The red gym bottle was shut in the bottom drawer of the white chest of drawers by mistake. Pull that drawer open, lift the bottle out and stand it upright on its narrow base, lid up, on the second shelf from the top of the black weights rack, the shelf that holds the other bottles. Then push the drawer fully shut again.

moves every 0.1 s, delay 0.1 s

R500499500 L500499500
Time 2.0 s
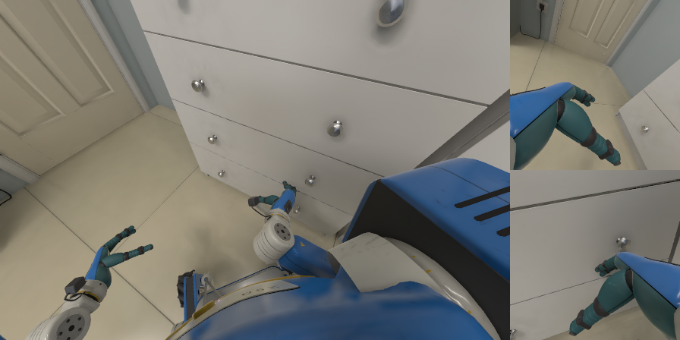C552 R515626323464563568588500547096t515488623i521606624m504606625e581624248 L411635288558538572582475448096t515512623i521394624m504394625e429607161 E480553

E507498
E524492
E550483
E579473
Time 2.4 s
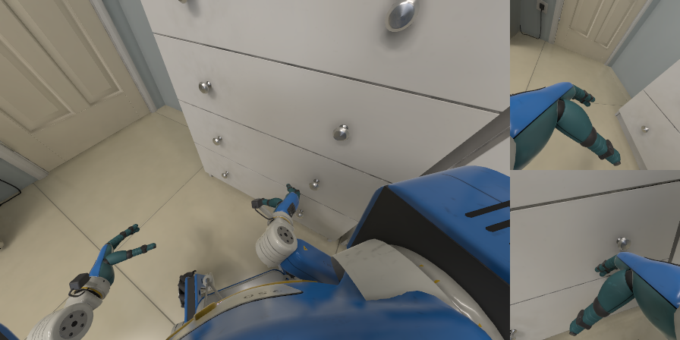C551 R520626322468563570591500542096t515488623i521606624m504606625e582624243 L415636293562538569579475444096t515512623i521394624m504394625e425607165 E483551

E607464
E630456
E649450
E660446
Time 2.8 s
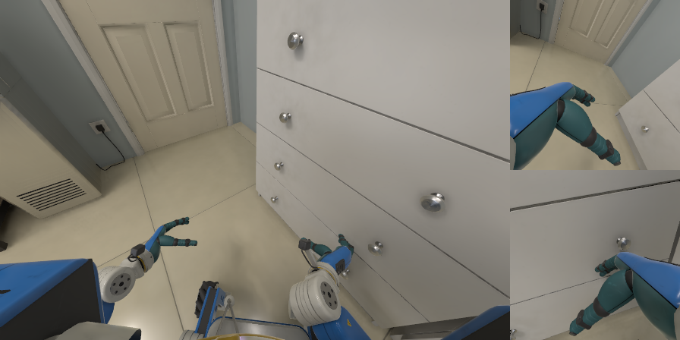C542 R559629301503563577600500496096t515488623i521606624m504606625e579628202 L452639323586538534545475414096t515512623i521394624m504394625e404611204 E510542

E666444
E664445
E656447
E641452
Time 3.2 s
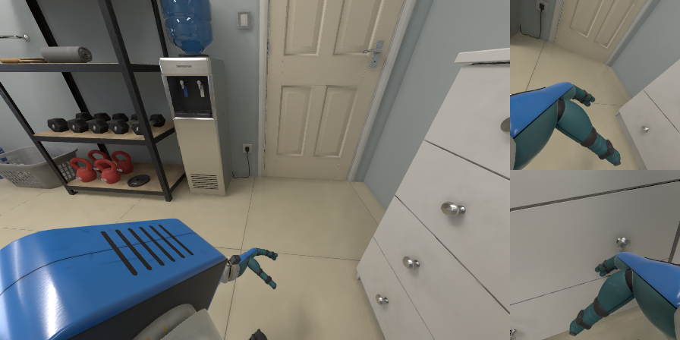C528 R593635242553563556573500432096t515488623i521606624m504606625e542633155 L525644329587538469477475406096t515512623i521394624m504394625e411616271 E551529

E620460
E594469
E564479
hold
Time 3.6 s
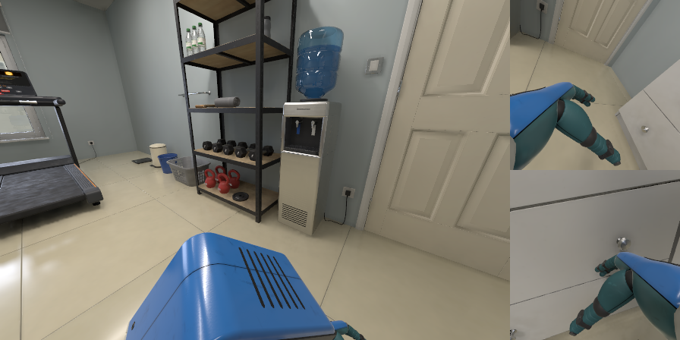C519 R588639194574563523530500405096t515488623i521606624m504606625e502637143 L572648303561538430434475429096t515512623i521394624m504394625e445620308 E580519

hold
hold
hold
hold
hold
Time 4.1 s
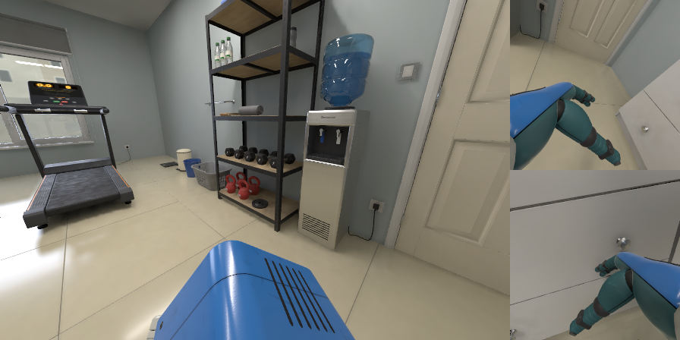C517 R586639187576563517522500402096t515488623i521606624m504606625e495638143 L578649297555538425429475435096t515512623i521394624m504394625e452621313 E585517

hold
E496500
E480504
E454510
E422517
E393524
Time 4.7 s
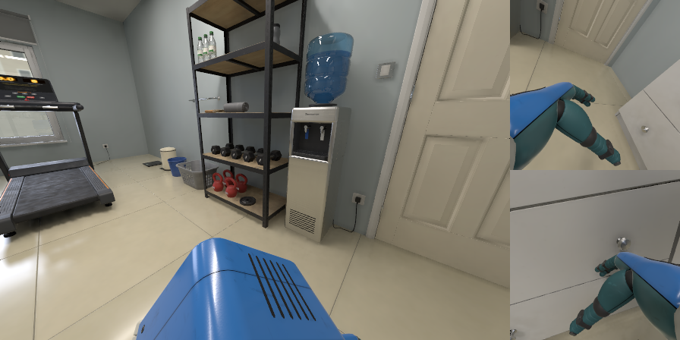C518 R589639197573563526533500406096t515488623i521606624m504606625e505637143 L570648305563538432437475427096t515512623i521394624m504394625e442620306 E578518

E368530
E352533
E344535
E345535
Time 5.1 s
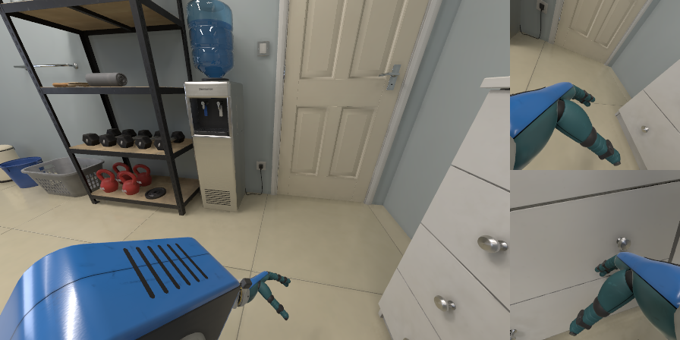C526 R591636251548563561579500439096t515488623i521606624m504606625e549634159 L516645331590538477486475404096t515512623i521394624m504394625e408617263 E546526

E355532
E374528
E401522
E434515
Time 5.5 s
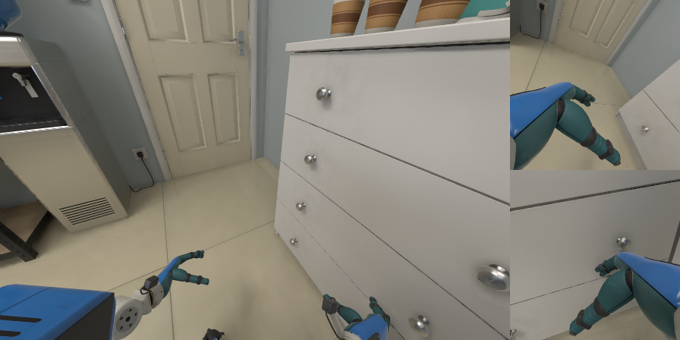C534 R560633300503563577600500496096t515488623i521606624m504606625e579631201 L452642321586538533544475414096t515512623i521394624m504394625e404614203 E510534

hold
hold
hold
hold
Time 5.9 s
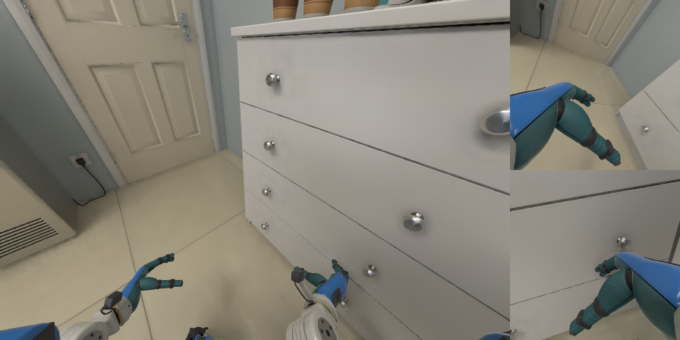C536 R547632309490563577599500513096t515488623i521606624m504606625e582630215 L437641312579538547558475423096t515512623i521394624m504394625e409613187 E500536

hold
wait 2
B500503496
B500511484
B500524468
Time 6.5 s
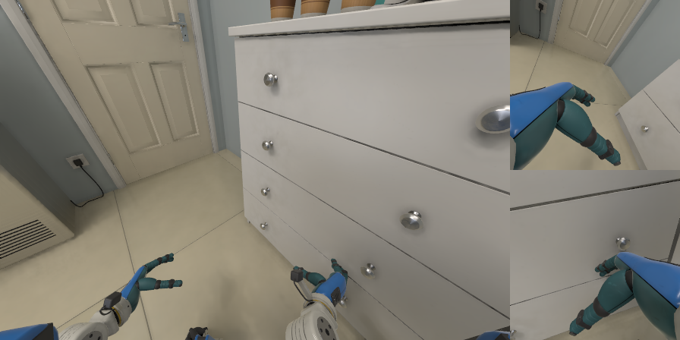C536 R546632309490563577599500513096t515488623i521606624m504606625e582630215 L436641312579538548559475423096t515512623i521394624m504394625e409613186 E500536

B500536452
B500543442
B500544439
B501541442
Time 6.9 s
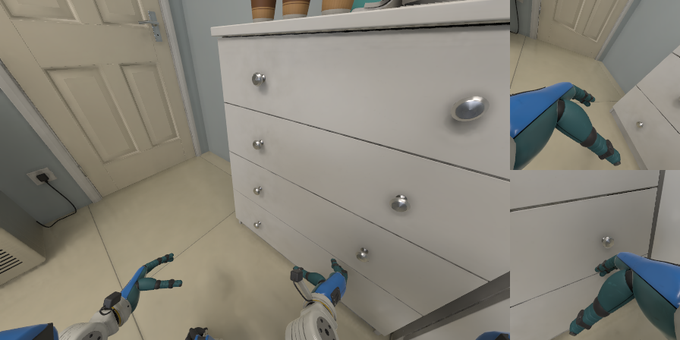C536 R546632309490563577599500513096t515488623i521606624m504606625e584630217 L436641312579538548558475423096t515512623i521394624m504394625e412613185 E500536

B501535451
B500524466
B499511484
B498508488
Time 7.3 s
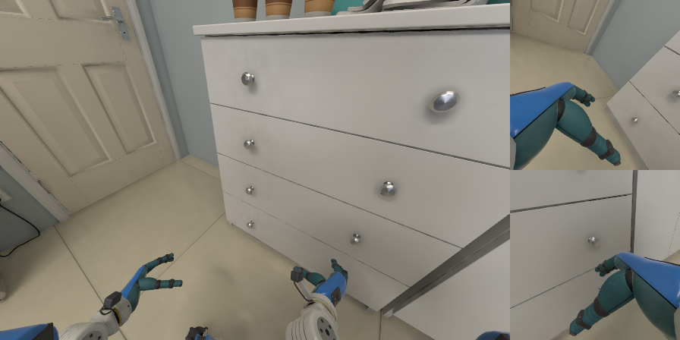C536 R547631309490563577599499513096t515488623i521606624m504606625e584630215 L438642312580538548558475423096t515512623i521394624m504394625e411613187 E500536

B495517476
B491530460
B488539447
B488544439
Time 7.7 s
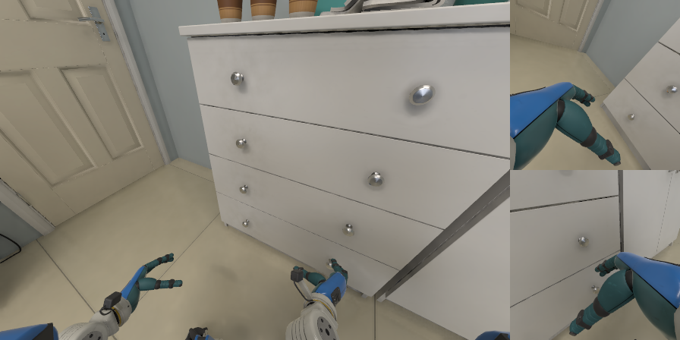C536 R546632309490563577599500513096t515488623i521606624m504606625e583630217 L436641312579538548559475423096t515512623i521394624m504394625e411613186 E500536

B488543440
B489539446
B491530458
B495516476
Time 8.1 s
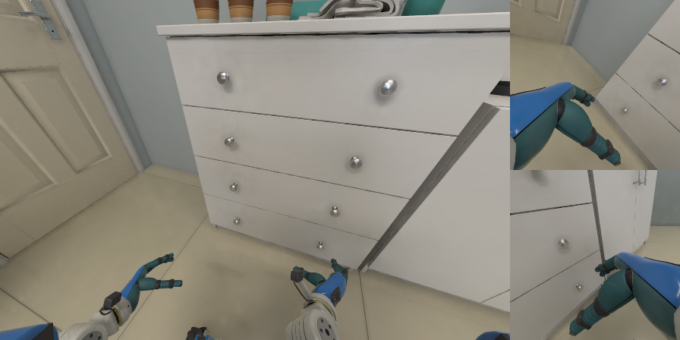C536 R547631309490563577599500513096t515488623i521606624m504606625e584630217 L437641312579538548558475423096t515512623i521394624m504394625e412613187 E500536

B497507487
B493510483
B486521468
B480532453
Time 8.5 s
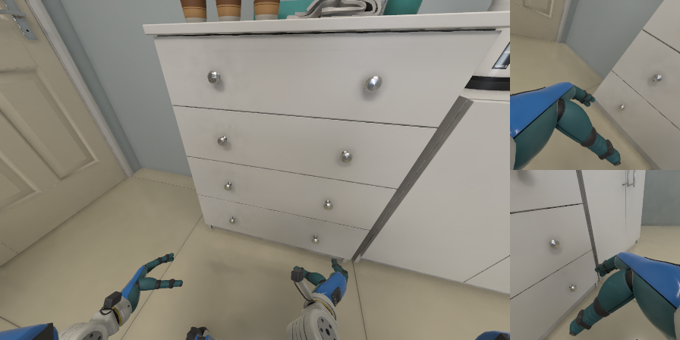C536 R546632309489563577599500513096t515488623i521606624m504606625e582630216 L436641312579538548559475423096t515512623i521394624m504394625e410613186 E500536

B477538442
B476540439
B477536443
B481529454
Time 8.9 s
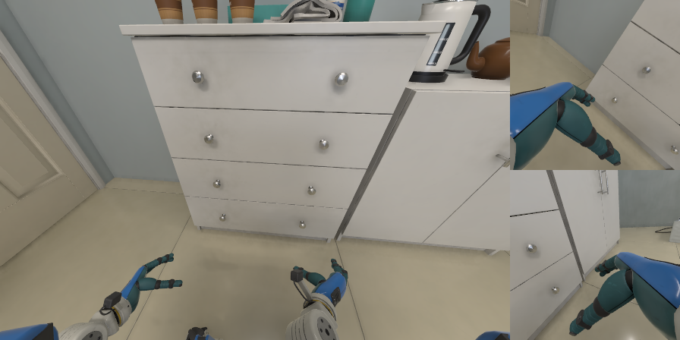C536 R546632309490563577599500513096t515488623i521606624m504606625e584630218 L437641312579538548558475423096t515512623i521394624m504394625e412613186 E500536

B488518470
B495508487
hold
hold
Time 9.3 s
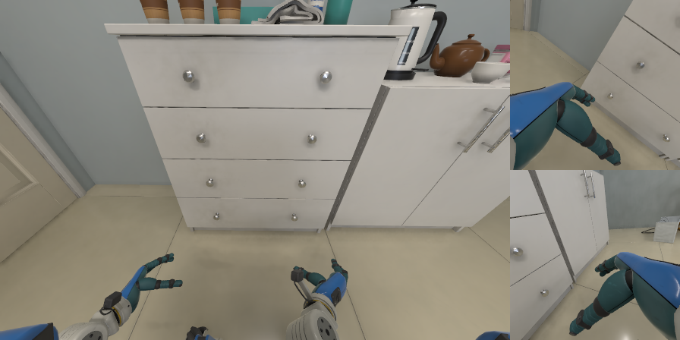C536 R547632309490563577599500513096t515488623i521606624m504606625e583630215 L437641312579538548558475423096t515512623i521394624m504394625e410613187 E500536

hold
hold
R500498500 L500498500
R500494500e500494500 L500493500e500494500
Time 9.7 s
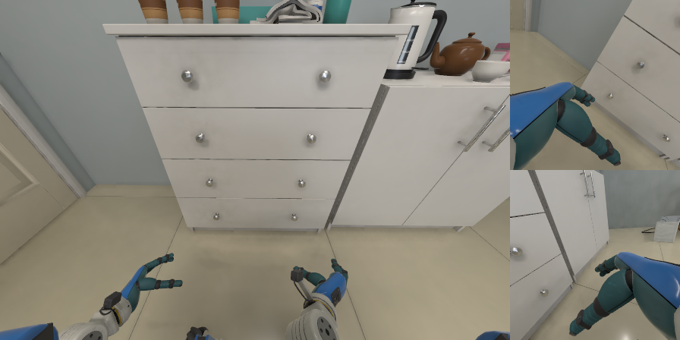C536 R546632309490563577599500513096t515488623i521606624m504606625e582630215 L437641312579538548558475423096t515512623i521394624m504394625e409613187 E500536

R500486500e500486500 L500485500e500486500
R500478500e500480500 L501478500e500480500
R501474500e499479501 L501474500e500479500
R501473500e499480501 L500473500e500479500
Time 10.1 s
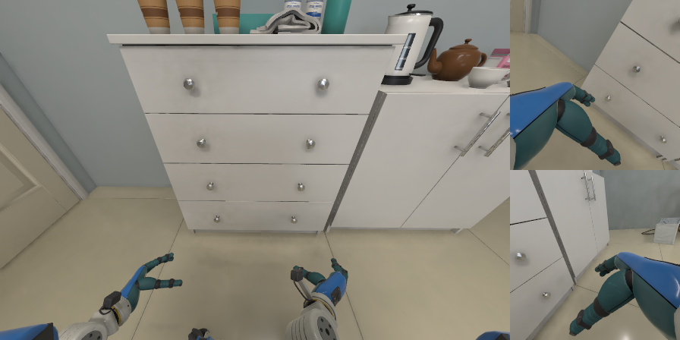C536 R546631309490563577599500513096t515488623i521606624m504606625e582631215 L437640312579538548558475423096t515512623i521394624m504394625e409614187 E500536

R500477499e500480500 L500477500e500480500
R500481499e501479499 L500481500e500480500
R500486500e502478498 L500486500e500480500
L500493499
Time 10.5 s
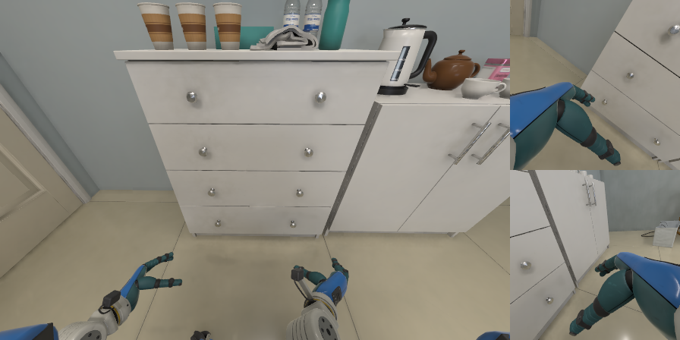C536 R546631309490563577599500513096t515488623i521606624m504606625e582631215 L437640312579538548558475423096t515512623i521394624m504394625e409614187 E500536

hold
hold
hold
hold
R501506507499500502500t500506501i500494501m500493500
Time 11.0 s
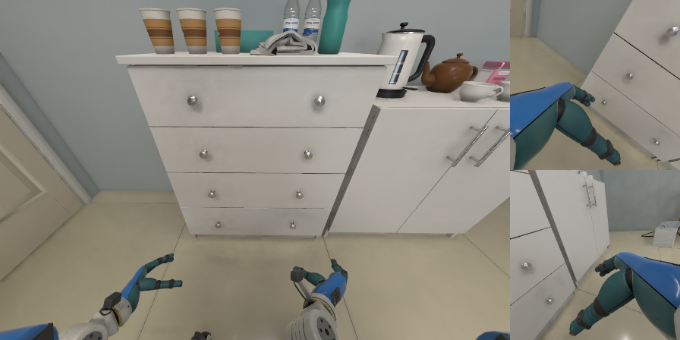C536 R546632309490563577599500513096t515488623i521606624m504606625e582630215 L437641312579538548558475423096t515512623i521394624m504394625e409613187 E500536

R501514515498501505500t500512501i500488501m500488500
R500523522497502508500t500508501i500493501m500488500
R500529528496502510500t500506500i500495500m500495500e493505514
R502532533496502511500t500504500i500498500e494505519
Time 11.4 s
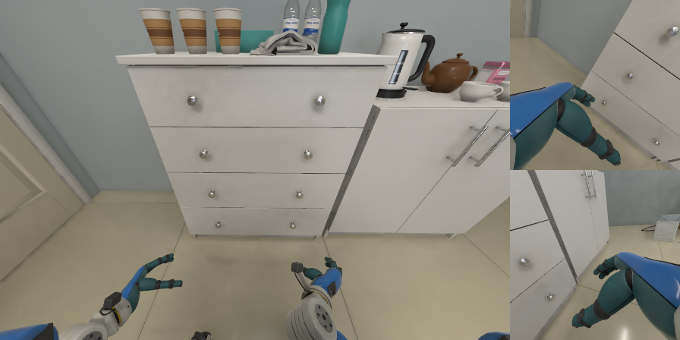C536 R546638315487565575599507512083t515498624i521596626m504596625e580631217 L437641312579538548558475423096t515512623i521394624m504394625e409613187 E500536

R503534537495502511500t500513501i500491501m500497500e494504522
R504533538495501510500t500505500i500498500m500498500e493504524
R506532540496501509500t500498500i500501500m500499500e494503526
R508530542497502508500i500503499e495502529
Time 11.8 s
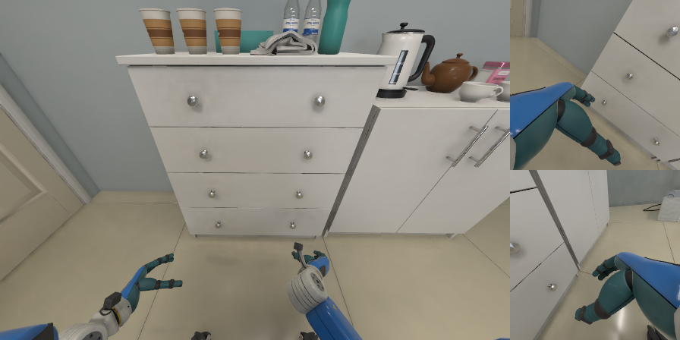C536 R547653331478567571597523508070t515506625i521590626m504593625e577633227 L437641312579538548558475423096t515512623i521394624m504394625e409613187 E500536

R510528543497502508500e496500532 L500498500
R511527543497501508500e497499533
R512526544497501508500e497497535
R513525543497501507500e497495537
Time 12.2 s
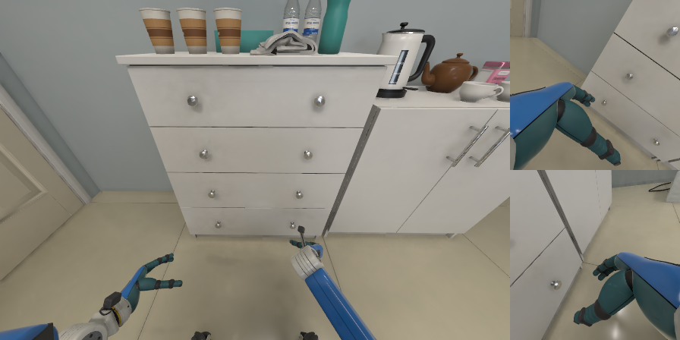C536 R551667349472567569593536504077t515501625i521593625m504593625e575633240 L437641312579538548558475423096t515512623i521394624m504394625e409613187 E500536

R513524543497501507500e497492539
R513521540497501506500
R512517535497501506500
R509513527498501505500
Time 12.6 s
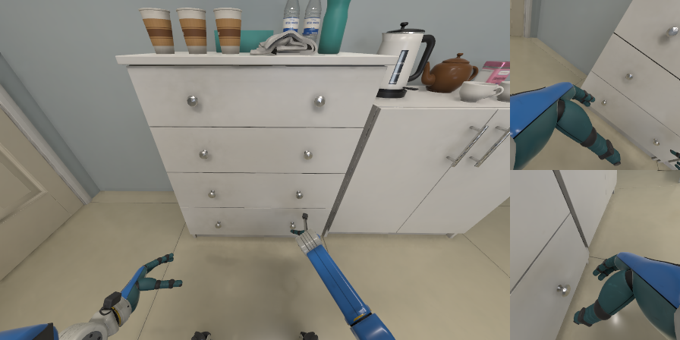C536 R556678368466567566589546500078t515500625i521593625m504593625e574630256 L437641312579538548558475423096t515512623i521394624m504394625e409613187 E500536

R506508518499500503500
R504503509
hold
hold
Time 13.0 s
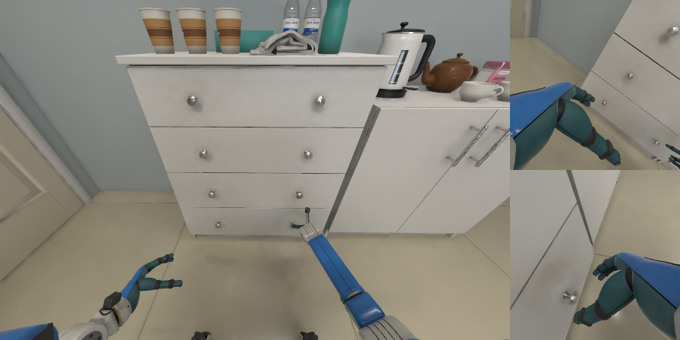C536 R559683376462566565586550499078t515500625i521593625m504593625e573628265 L437641312579538548558475423096t515512623i521394624m504394625e409613187 E500536

hold
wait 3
R501498499
hold
R500498500
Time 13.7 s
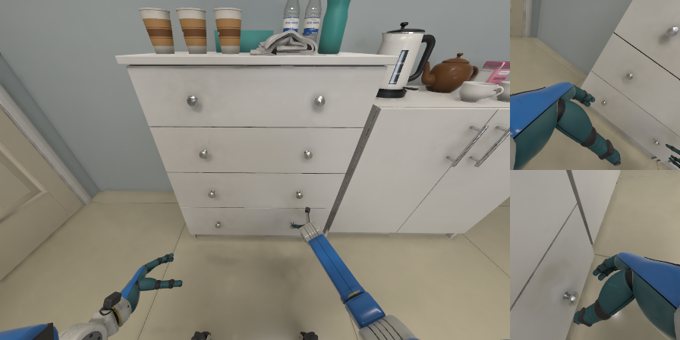C536 R559682376463566565587550499078t515500625i521593625m504593625e573628265 L437641312579538548558475423096t515512623i521394624m504394625e409613187 E500536

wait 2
R497503505t500511500i500487500m500488500
R494508510
R492513515t500510500i500489500m500488500
R492515518t500502500i500496500m500495500
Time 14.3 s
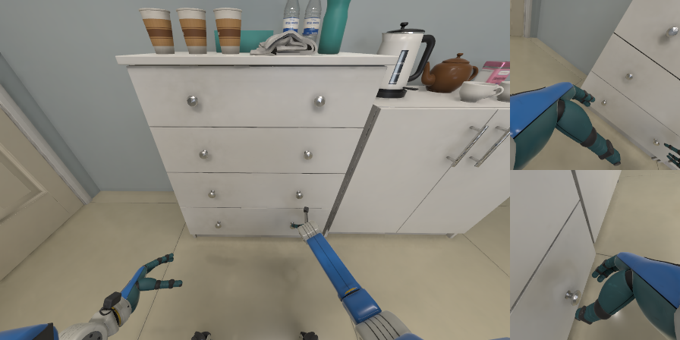C536 R558684379462566565587550499061t515508625i521583625m504585625e571627267 L437641312579538548558475423096t515512623i521394624m504394625e409613187 E500536

R490515519t500503500
R491514518m500499500
R492511514t500503500
R495508510i500498500m500499500
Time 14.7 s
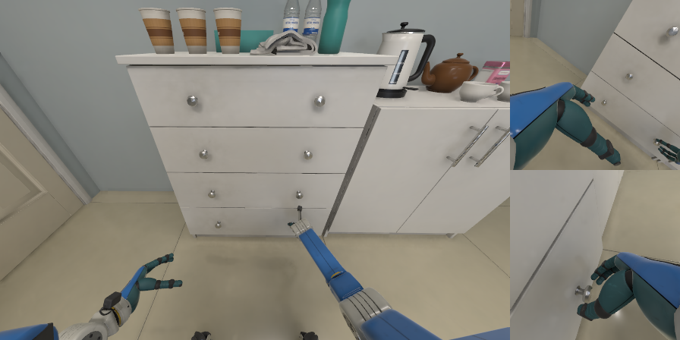C536 R554692387462566565586550499053t515512625i521580625m504580625e564622278 L437641312579538548558475423096t515512623i521394624m504394625e409613187 E500536

Rt500507499i500494499m500497499
R500500501t500501500i500499500m500500499
Ri500502500m500501500
R500498500
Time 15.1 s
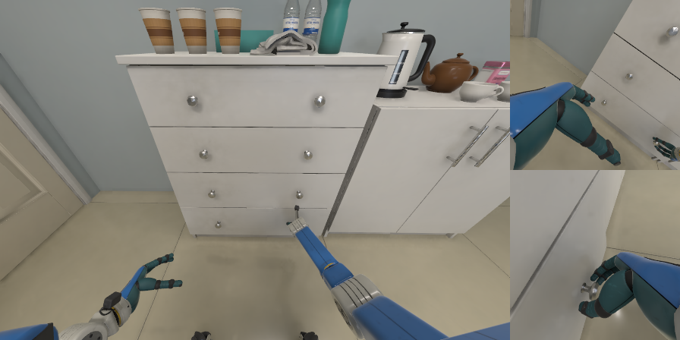C536 R553694389463566565587550499045t515517624i521576625m504578625e561619283 L437641312579538548558475423096t515512623i521394624m504394625e409613187 E500536

Rt500505500i500496500m500496501
Rt500505500i500495500
Rt500505500m500495500
Rt500505500i500495500m500494500
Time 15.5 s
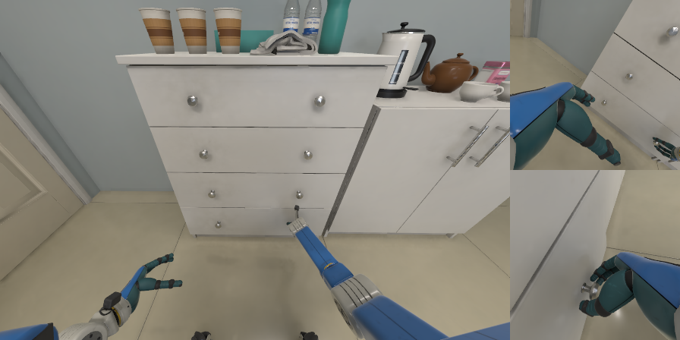C536 R552694390463566565587550499041t515519625i521575625m504575626e561619283 L437641312579538548558475423096t515512623i521394624m504394625e409613187 E500536

Rt500505500m500494500
Rt500505500i500496500m500495500
Rt500505500i500496500m500494500
Rt500505500i500496500m500497500
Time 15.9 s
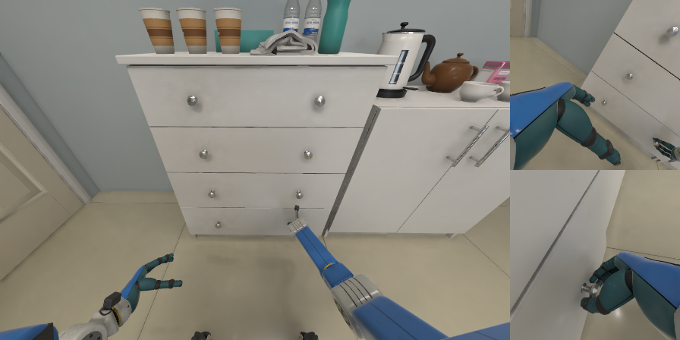C536 R553694389463566565587550499031t515524625i521570625m504570626e561619283 L437641312579538548558475423096t515512623i521394624m504394625e409613187 E500536

Rt500500499i500496500m500500499
Ri500496500m500500499
Ri500495500
Ri500501500
Rt501513498i500494498m500496499
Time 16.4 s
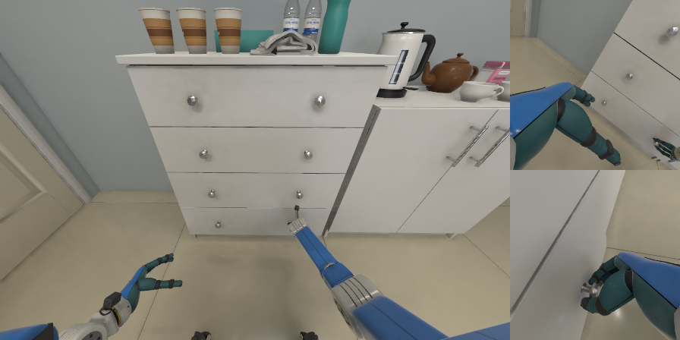C536 R553694390463566565587550499029t515524624i521565626m504570625e561619283 L437641312579538548558475423096t515512623i521394624m504394625e409613187 E500536

Rt502524493i499487495m500492497
R500498499t503530490i499482494m500489496
R501499495t502529489i499483494m500488496
R501499490t502531487i499482493m501486495
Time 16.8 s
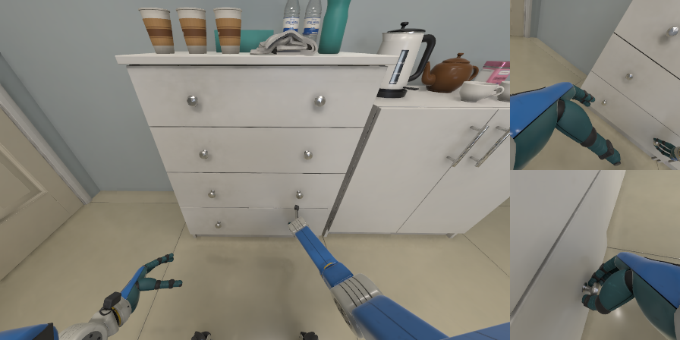C536 R552694390462566565586550499020t518530623i521561624m503569625e561619283 L437641312579538548558475423096t515512623i521394624m504394625e409613186 E500536

R501499486t501532485i499481492m501485494
R501499481t501534484i499480491m501484493
R502499474t500535483i498477490m501481493e513516473
R502499467e515518465
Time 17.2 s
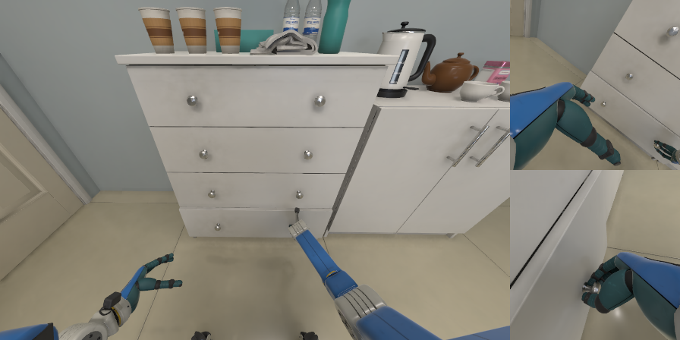C536 R552694385462566565587550499018t519531623i523560624m503569625e563622278 L437641312579538548558475423096t515512623i521394624m504394625e409613186 E500536

R501499458t500536483i495481492e514520457
R501499452t499538482i493485493m501481492e514519451
R501500448e513517448
R499501447t498531484i499484493m502480491e511514448
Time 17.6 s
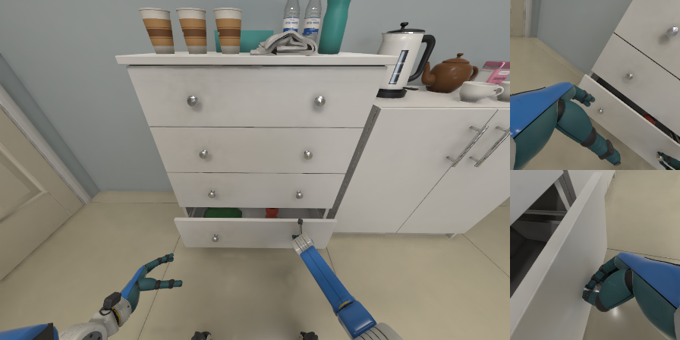C536 R553694368464566565587549498008t520538622i521554622m503568626e568630262 L437641312579538548558475423096t515512623i521394624m504394625e409613187 E500536

R498501449t500531483i499482491m502482493e509510450
R498501449e508506451
R498501449e507503451
R498502448e507501451
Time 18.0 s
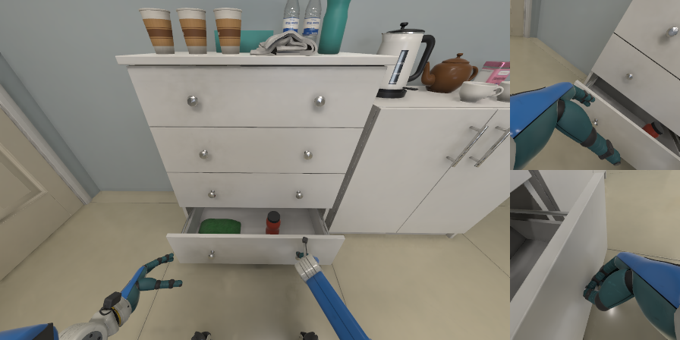C536 R552693347464567565587549498008t520538622i519554622m504568626e572634241 L437641312579538548558475423096t515512623i521394624m504394625e409613187 E500536

R498502448e506498451
R498502449e505495453
R498501452e504493456
R498501457e503492461
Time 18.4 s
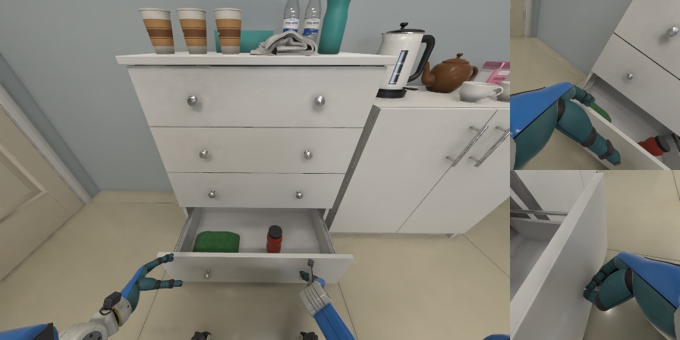C536 R552693326464567565587549498008t520538622i519554622m504568626e574634221 L437641312579538548558475423096t515512623i521394624m504394625e409613187 E500536

R498501466e503492470
R498501476
R498501487
hold
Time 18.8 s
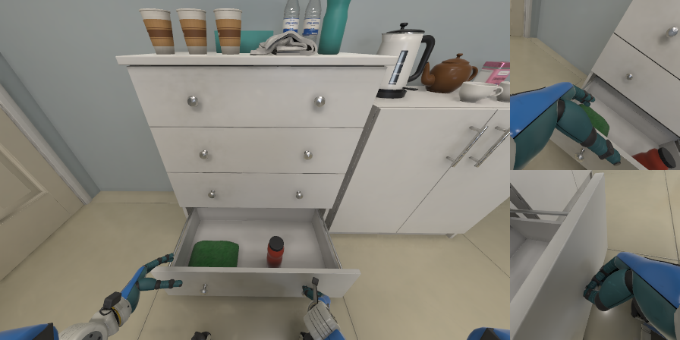C536 R552693315464567565587549498008t520538622i519554622m504568626e575631209 L437641312579538548558475423096t515512623i521394624m504394625e409613187 E500536

R499501497
hold
R500499500500500500500
hold
hold
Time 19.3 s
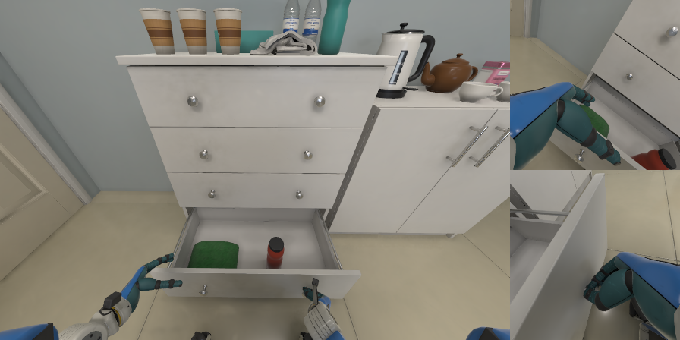C536 R552693314464567565587549498008t519538622i519554622m504568626e575630208 L437641312579538548558475423096t515512623i521394624m504394625e409613187 E500536

hold
R500500498t501527487i501484493m501484494 L510499505500502502500
R499501496t500512496i501493498m500493498 L521499509500504504500
Rt500499500i500501500m500501500 L530499514501505506500
R499500496t499497500i499503500m500503500 L537499517501506507500
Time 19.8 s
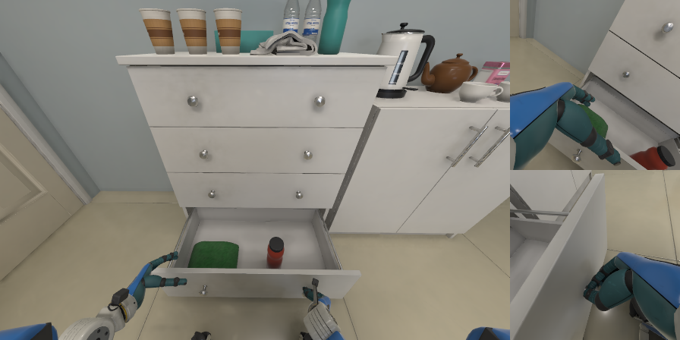C536 R552693314464567565587549498008t520538622i519554622m504568626e574630208 L441641314580540545557477421096t515512623i521394624m504394625e411616189 E500536

Rt499496500i499505500m500505500 L544499520500507508500
R499499495t497482502i499518502m500513499 L547500522500508509500
R499495489500500501500t495468502i501532502m500519499 L547501522501509509500
R500491483500500501500t494466500i502534500m500512499 L547502521501509509500
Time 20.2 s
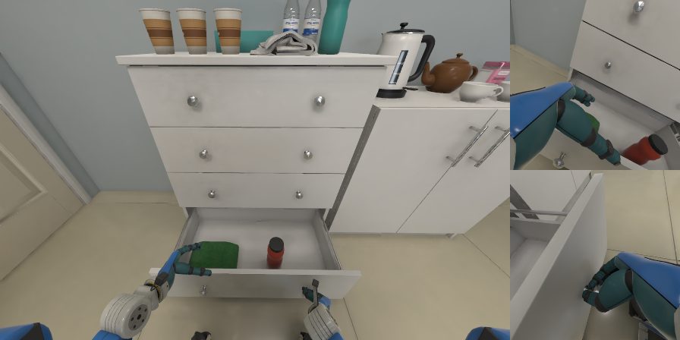C536 R551693313464567565587549498021t520532622i519561623m504574626e574630207 L460642322579549537551484415096t515512623i521394624m504394625e421626201 E500536

R500487481t497483500i503523499 L548504522501508509500
R501486481t499498500i501503500e505491481 L547507521501508509500e509511539
R501487482t500505501i500494501e506491483 L547510521501508509500e503508541
R500489485i500492501 L546512521501508509500e502506544
